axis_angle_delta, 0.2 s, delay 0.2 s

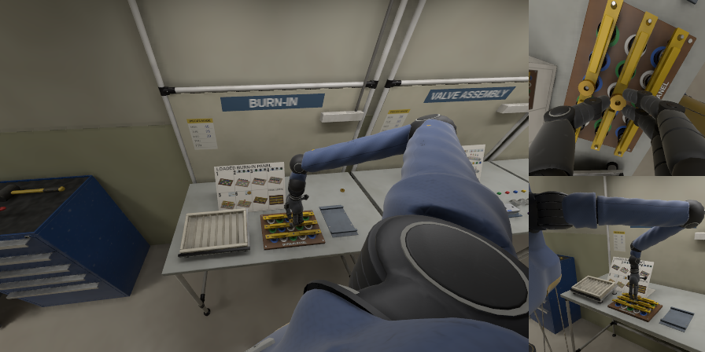R 509 -526 86, -2 1 -100, -98 21 2, 19, tips 0 -22 176, 15 19 177, -15 19 178. Base. Camera 123 -61 889, 62 -45 -64, -59 -81 0

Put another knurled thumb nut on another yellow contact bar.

position: 0.1 0.1 -0.5; gripper: 0.5; thumb: 0.0 0.9 -0.3; index: 0.0 -0.5 -0.2; middle: 0.0 -0.7 -0.3
base: 0.0 0.0 0.0
